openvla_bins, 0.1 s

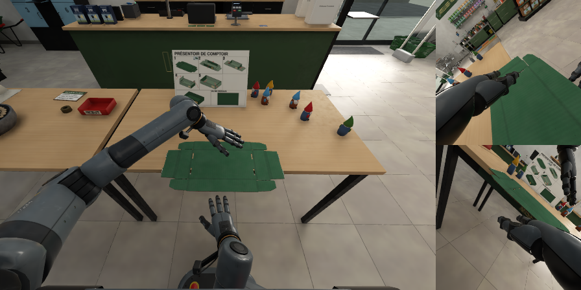R 3 303 586, -2 61 80, -15 -79 60, 47, tips 71 87 86, 34 146 92, 6 156 98, -22 148 93. L -9 15 668, 0 67 74, -100 4 -4, 47, tips 71 -87 86, 34 -146 93, 6 -157 97, -22 -147 93. Base. Head 0 48. Camera 1343, 0 -67 -74

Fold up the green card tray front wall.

128 128 128 128 128 128 124 128 128 128 128 128 128 128 128 128 128 128 128 128 128 128 128 129 129 126 128 128 128 128 128 128 128 128 128 128 128 128 128 128 128 128 128
